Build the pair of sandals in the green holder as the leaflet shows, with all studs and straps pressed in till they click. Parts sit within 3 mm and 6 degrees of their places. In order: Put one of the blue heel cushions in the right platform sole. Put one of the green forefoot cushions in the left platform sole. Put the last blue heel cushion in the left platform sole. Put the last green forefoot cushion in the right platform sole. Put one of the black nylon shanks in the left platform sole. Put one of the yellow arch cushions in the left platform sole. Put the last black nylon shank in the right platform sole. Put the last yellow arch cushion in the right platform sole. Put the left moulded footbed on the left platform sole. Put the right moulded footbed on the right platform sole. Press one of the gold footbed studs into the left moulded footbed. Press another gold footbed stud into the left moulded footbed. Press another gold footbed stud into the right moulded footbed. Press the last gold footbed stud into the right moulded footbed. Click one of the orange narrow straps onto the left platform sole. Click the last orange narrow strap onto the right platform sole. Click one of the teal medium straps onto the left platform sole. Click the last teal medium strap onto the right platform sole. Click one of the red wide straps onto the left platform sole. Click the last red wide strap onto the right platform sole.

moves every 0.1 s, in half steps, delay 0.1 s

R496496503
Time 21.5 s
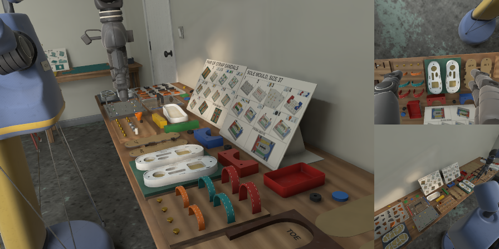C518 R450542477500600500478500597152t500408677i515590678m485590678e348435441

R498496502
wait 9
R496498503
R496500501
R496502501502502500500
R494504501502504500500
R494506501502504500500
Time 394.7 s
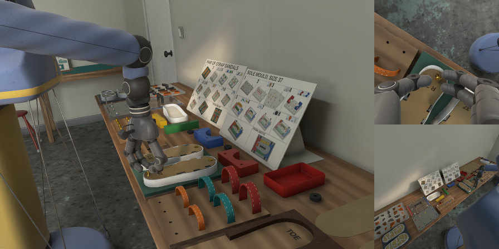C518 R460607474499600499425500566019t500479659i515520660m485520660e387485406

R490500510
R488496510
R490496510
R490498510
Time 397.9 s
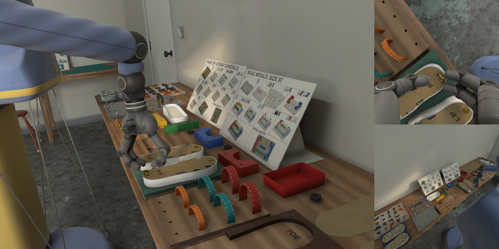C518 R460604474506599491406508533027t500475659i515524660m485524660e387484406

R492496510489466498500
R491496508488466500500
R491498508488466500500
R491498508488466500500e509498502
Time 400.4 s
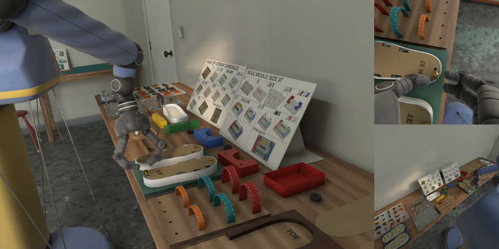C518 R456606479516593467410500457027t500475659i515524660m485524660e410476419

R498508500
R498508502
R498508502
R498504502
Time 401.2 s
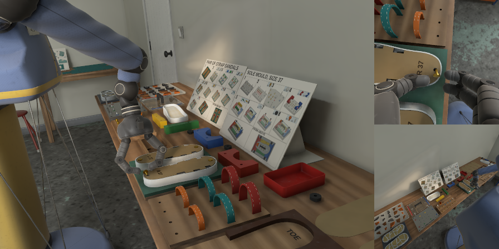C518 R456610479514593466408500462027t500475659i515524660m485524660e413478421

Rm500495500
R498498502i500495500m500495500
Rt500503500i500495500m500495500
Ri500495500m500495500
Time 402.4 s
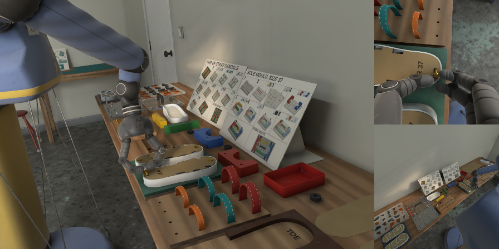C518 R456610479513593465407500464006t500483659i515514660m485509660e413478421

R498496502502500500500
R498494502504500501500i500495497
R498492500507500503500t500503498
R498492500514500508500
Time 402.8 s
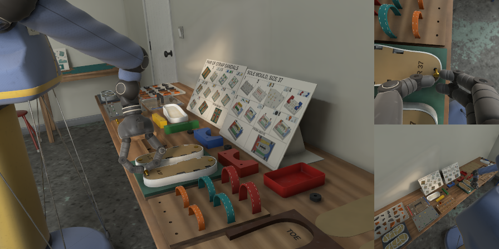C518 R456609479512594468407500464005t500484659i515515661m485509659e411478420

R498490498523500512500
R500488498530500517500
R501488496534500518500
R504490497536500518500e439498469
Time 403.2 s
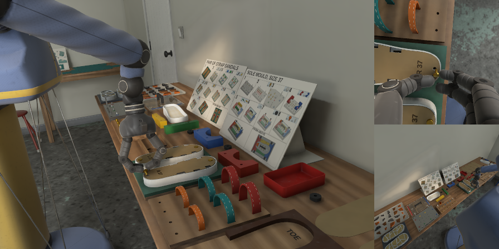C518 R456608479503599483407496464005t500484659i515514661m485508659e402477414

R503492495536500518500
R506490497536500518500
R503492495536500518500
R503490493536500518500
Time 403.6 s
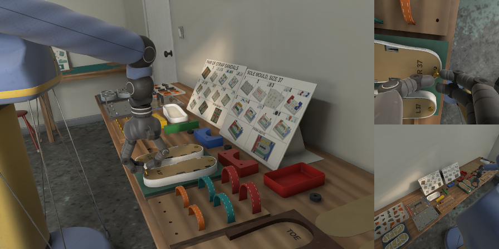C518 R457607479489599508408493462005t500484659i515514661m485508659e392477408

R501492494534500520500
R503494495534500518500
R503496495532500517500
R501496496523500512500
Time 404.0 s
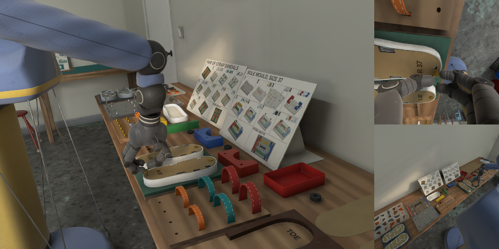C518 R457606477476592532409490460005t500484659i515514661m485508659e389479407

R500496498516500507500
R500496500509500504500
hold
hold
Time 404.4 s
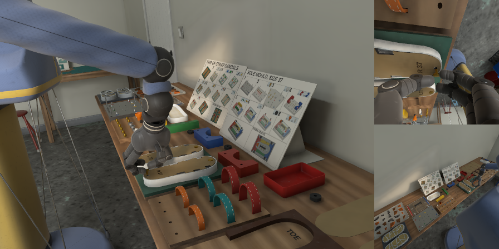C518 R458606477471587541409489459005t500484659i515514661m485508659e390480408

R496498503
hold
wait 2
R500498500
R502498500
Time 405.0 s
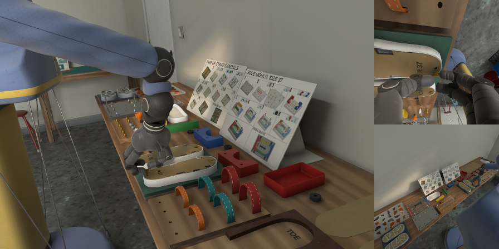C518 R458606477471587541409489459005t500484659i515514661m485508659e391480408

R500498500
R500500500
hold
R498500500
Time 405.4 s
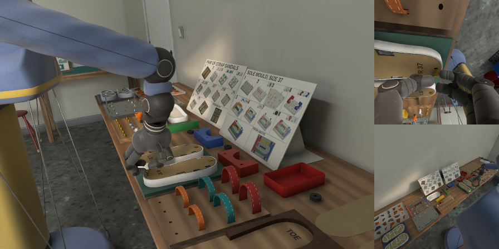C518 R458606477471587541409489459005t500484659i515514661m485508659e391480408

R498500500t500503499i500494497
R498500502
R498500502
R498502502
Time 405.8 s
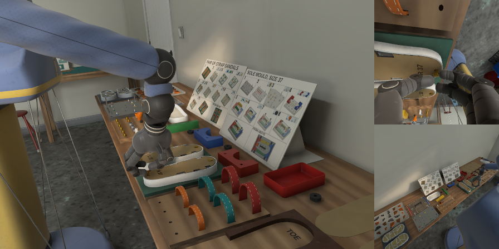C518 R458607477471587541409489459005t500484659i515514661m485508659e391480408

hold
R496500501
R496500501e507494503
R498496502e506504501
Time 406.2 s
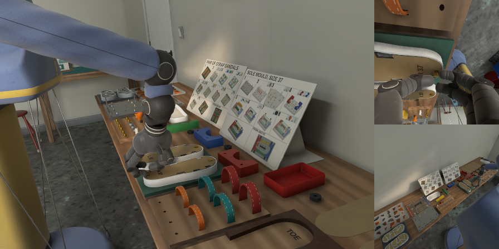C518 R458608477471587541409489459005t500484660i515514661m485508659e392480408

hold
hold
hold
hold
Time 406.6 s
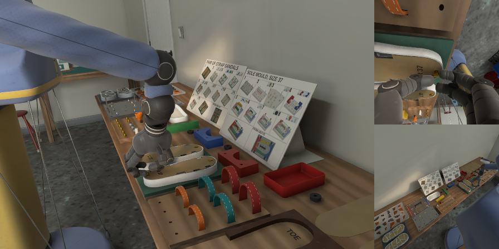C518 R459608477471587541409489459005t500484660i515514661m485508659e391481408

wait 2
R496496501
R498496498
R497496496
R499496496
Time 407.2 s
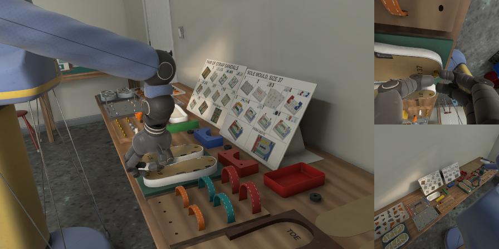C518 R458607476471587541409489459005t500484660i515514661m485508659e391481408

R499496496
R500496498
R500496498
R500498498
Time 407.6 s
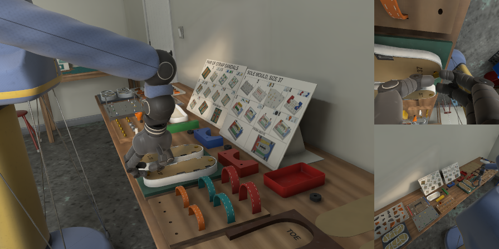C518 R459607475471587541409489459005t500484660i515514661m485508659e391481408

hold
Rt500503499i500498500m500499500
hold
Rt500502499
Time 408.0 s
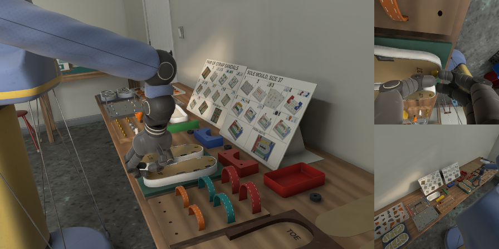C518 R459607475471587541409489459000t500487658i515511660m485508659e391481408

Rt500502499m500499500
Ri500497499
hold
hold
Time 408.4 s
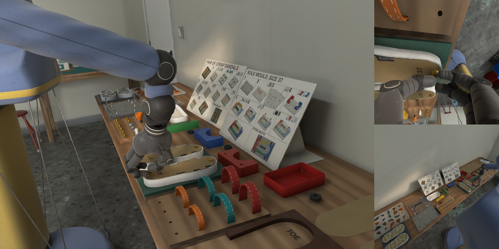C518 R459607475471587541409489459000t500488658i515511660m485507659e391481408

R498498502t500501499
Rt500497500i500502499m500505500
Rt500492501i500508500m500511501
Rt500489502i500510500m500514501
Rt500490502
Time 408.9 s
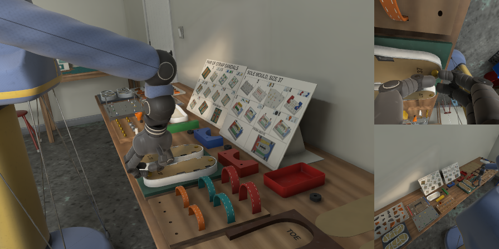C518 R459607475471587541409489459005t500485658i515513660m485511659e391481408

Rt500496500
Ri500502500
hold
hold
hold
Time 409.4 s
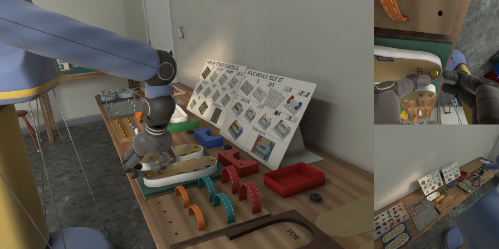C518 R459607475471587541409489459022t500477659i515521660m485522660e391481408

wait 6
R498488502496504501500
R496482503492510501500
R496484503488520502500
R494490503482526503500
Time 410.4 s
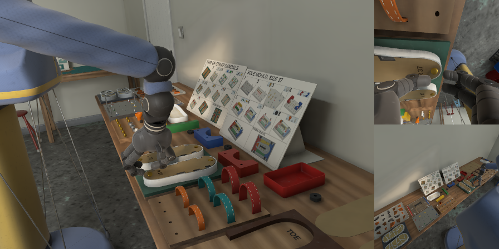C518 R459606475473588539407487464022t500477659i515521660m485522660e390480407

R496494503480530504500
R498494502478534504500
R498496502480534504500
R498496502480534502500
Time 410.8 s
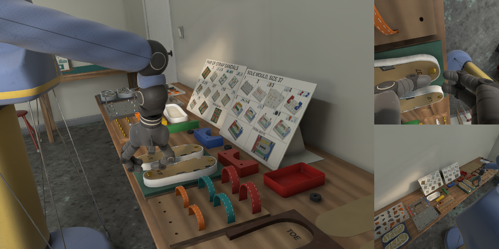C518 R459605475478592532402481489022t500477659i515521660m485522660e387480406

R498496502480534502500
R496494503482534499500
R498494502482536499500
R496494503482536499500
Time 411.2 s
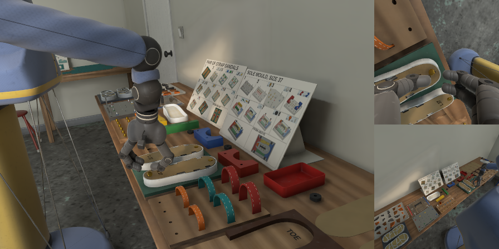C518 R459605475485596523403481517022t500477659i515521660m485522660e385480405

R498496502483536497500e500494498
R498496502485534497500
R498496502485536497500
R496496503485536497500
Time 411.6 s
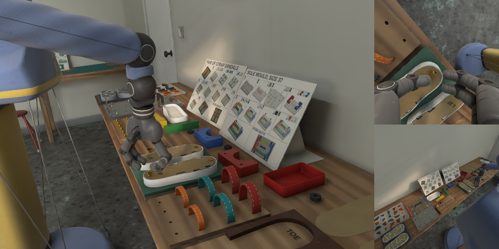C518 R459604475491598515411485544022t500477659i515521660m485522660e384479405

R498496500485536495500
R498496502485536495500
R498496502487534494500
R498496502489530494500
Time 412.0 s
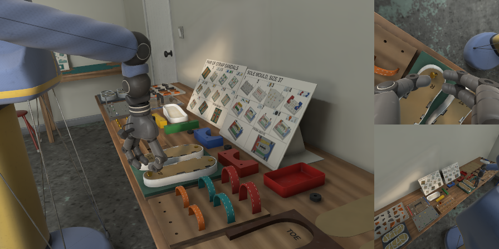C518 R459604474497600506426494567022t500477659i515521660m485522660e385480405

R498502500491522496500
R498508502495514497500
R498514502
R498514502
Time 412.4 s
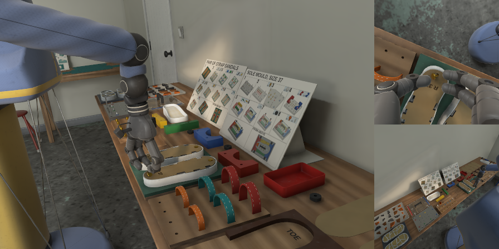C518 R460606474501600501437500577022t500477659i515521660m485522660e385480405

R498508502
hold
hold
hold
R498488500500506500500t500497500i500503500m500502500
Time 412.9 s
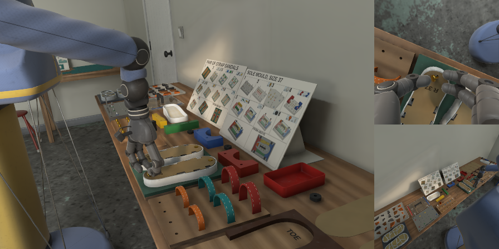C518 R460608474501600501437500577022t500477659i515521660m485522660e386481405

R498482498500512500500
R500484500502522502500t500498500i500502500m500502500
R500492500503530504500
R500496500503536504500
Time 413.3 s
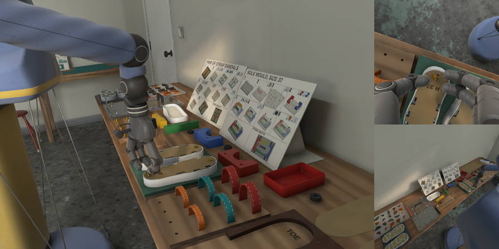C518 R460606474500600502444499583027t500475659i515524660m485523660e385481405

R500496498505538503500e498496498
R500496498505538503500
R502496498503538504500
R500496500503540506500
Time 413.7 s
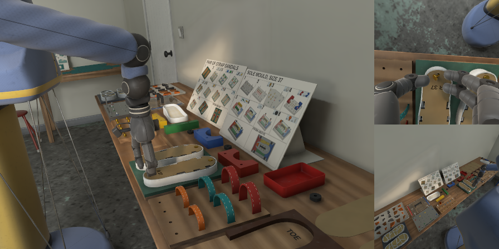C518 R460606473499600505468495595027t500475659i515524660m485524660e384480405

R500496500503540506500
R500496500503538506500
R500496500503538506500
R502496498503538506500
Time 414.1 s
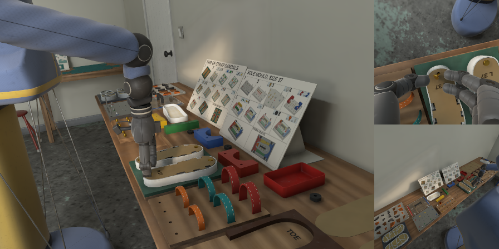C518 R460605473496600508497492600027t500475659i515524660m485524660e384481405

R502496498501538506500
R500496500501538508500
R500498500501538508500e504498501
R500498500501538508500
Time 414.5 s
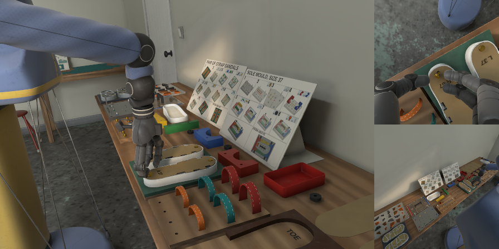C518 R461605472494599511526491596027t500475659i515524660m485524660e384482405

R502496500501538508500
R500496498501538508500
R500496498501536508500
R500496500501536508500
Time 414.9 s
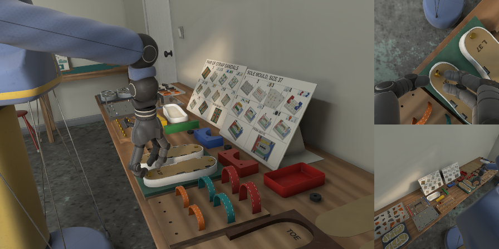C518 R461605472491599514552492585027t500475659i515524660m485524660e384482405

R500496500499538508500
R500498500499536508500
R500498500499532508500
R500502500501524506500e502496502
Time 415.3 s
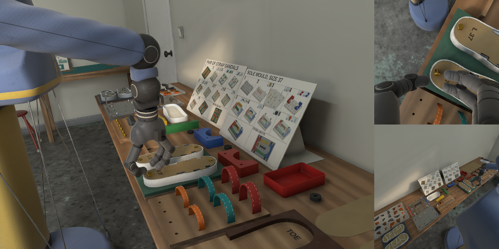C518 R462605471489598517574496568027t500475659i515524660m485524660e384482405

R500504500501516504500
R500502500
R498500502500502500500
R498496502
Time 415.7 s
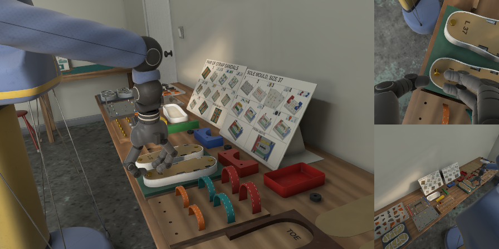C518 R462606471488598519582499558027t500475659i515524660m485524660e385482405

hold
hold
R498500502498506500500
R498504502498512500500
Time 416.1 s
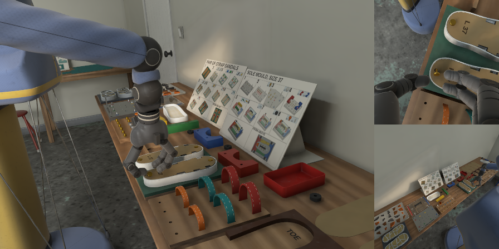C518 R462606471488598519582499557027t500475659i515524660m485524660e385482405

R498506500498514500500
R496504501498510500500
R496504503
R498506502
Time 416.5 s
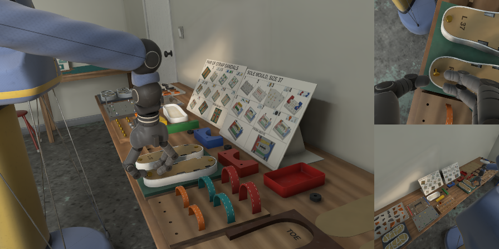C518 R462608471489598518586500550027t500475659i515524660m485524660e385483405

R498506502
R498502502
hold
hold
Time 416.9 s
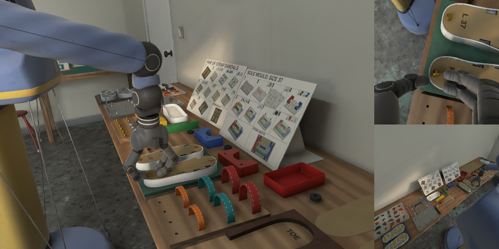C518 R462610471489598518586500550027t500475659i515524660m485524660e385483405

R496496503496498499500t500506500i500495500m500495500
R497496505493496495500
Ri500495500m500495500
R496496503498500498500t500503500i500495500m500495500
